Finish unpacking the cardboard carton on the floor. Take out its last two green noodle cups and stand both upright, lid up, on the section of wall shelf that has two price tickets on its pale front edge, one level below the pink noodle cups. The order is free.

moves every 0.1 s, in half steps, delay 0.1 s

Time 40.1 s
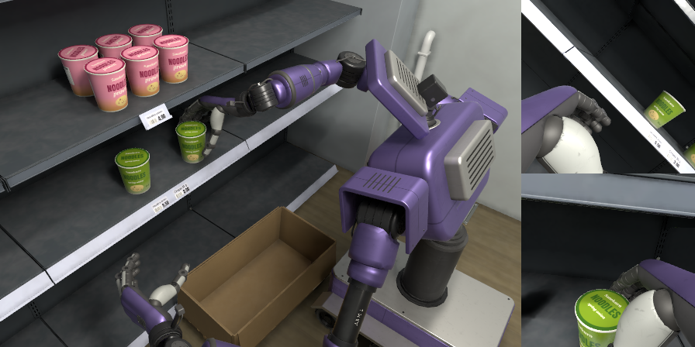C539 R445733595448584482441481579150t526495718i536673719m508669719r478669713l453671685e598685658 L426775472515512598599501484140t526501717i537335720m507335719r478334713l452335688e561812400

R610486506l500499501e538494569
R612478477e531486546
R608474451l500498501e516478515
R599474430e505476493 Le494498501
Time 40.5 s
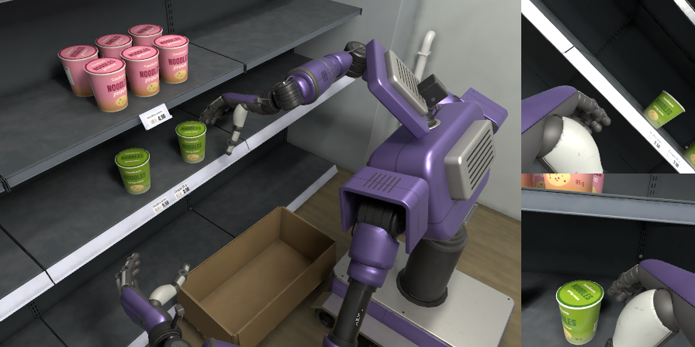C539 R467729596446582481442480579160t526489718i537675719m508675719r478676713l452675683e607680672 L426775472516512598599501484140t526501717i537335720m507335719r478334713l452335688e561812400

R594470425e502468481
R583476430e511442475
R570478439e511446475
R556478450e507468484
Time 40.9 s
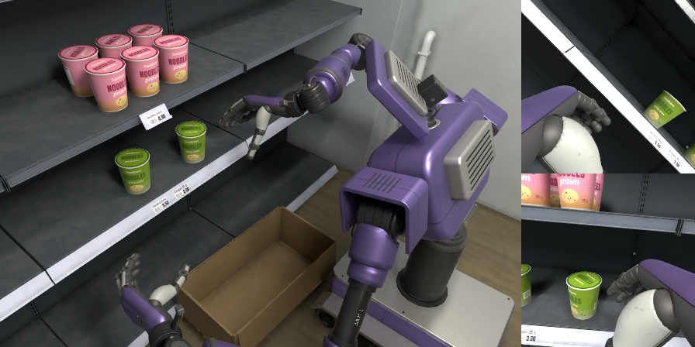C539 R487724582447583481442480579160t527488718i537675719m508675719r478676713l452673684e610670669 L426775472515512598599501484140t526501717i537335720m507335719r478334713l452335688e561812400

R543488465500498492500m499500500e508474488
R522494481e505486495
R510492491e501502504
Re498512509
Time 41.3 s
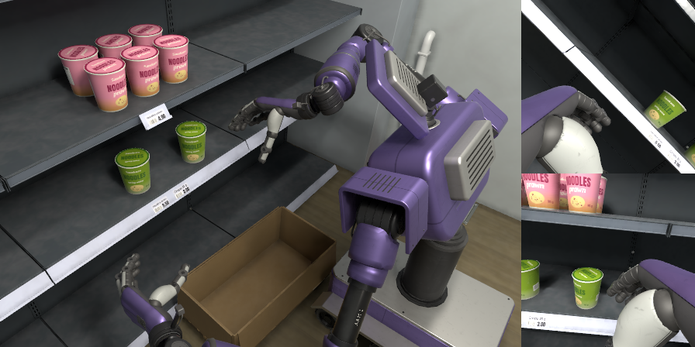C539 R496721574448583482442481579160t527488718i537675719m507675719r478676713l452673684e612661664 L426775472515512598599501484140t526501717i537335720m507335719r478334713l452335688e561812400

hold
hold
hold
hold
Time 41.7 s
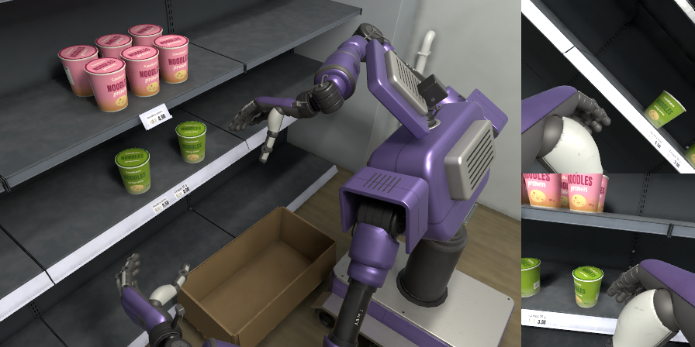C539 R496721574450584481441482579160t527488718i537675719m507675719r478676713l452673684e612660664 L426775472515512598599501485140t526501717i537335720m507335719r478334713l452335688e562812400

hold
hold
hold
hold
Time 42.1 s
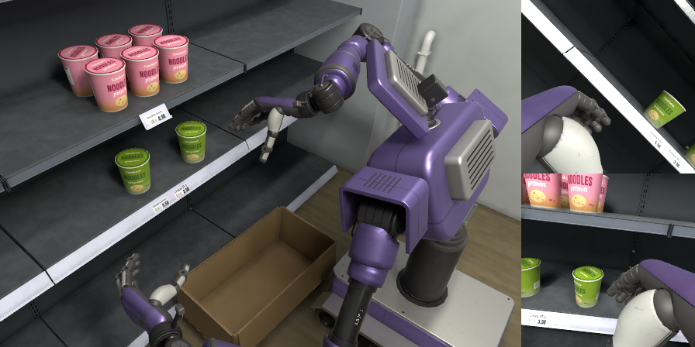C539 R496721574450584481441482578160t527488718i537675719m507675719r478676713l452673684e612660664 L426775472515512598599501485140t526501717i537335720m507335719r478334713l452335688e562812400

hold
hold
hold
hold
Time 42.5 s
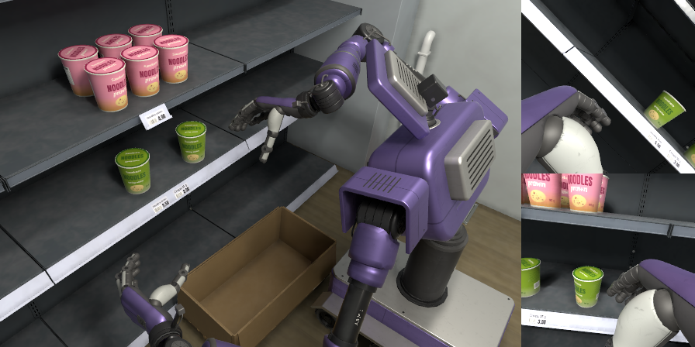C539 R496721574450584481441482578160t527488718i537675719m507675719r478676713l452673684e612660664 L426775472515512598599501485140t526501717i537335720m507335719r478334713l452335688e562812400

done
